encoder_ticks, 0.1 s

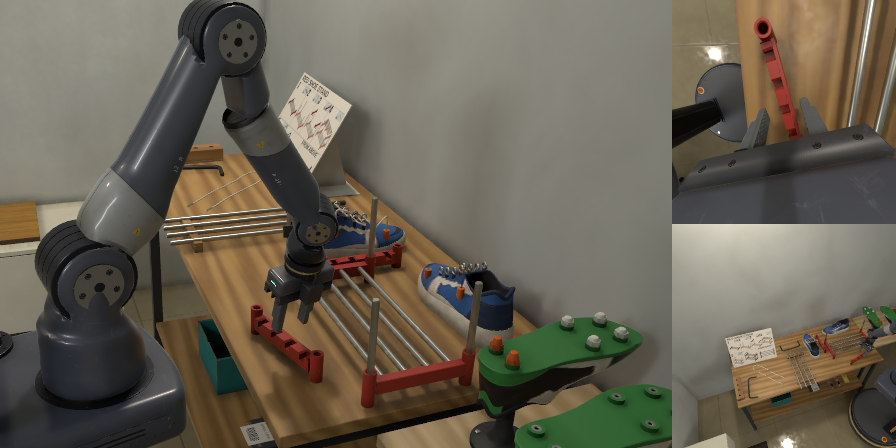R joints 3 39 108 25 37 -116, 422 39 81, -1 25 -97, 100 4 0, 46. Torso joints 517. Base. Camera -219 -916 765, 56 73 -39, 81 -59 5
2081,2490,3277,2331,2470,729,46,517,0,0,2048

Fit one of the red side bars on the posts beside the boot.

2058,2558,3274,2384,2406,690,46,517,0,0,2048
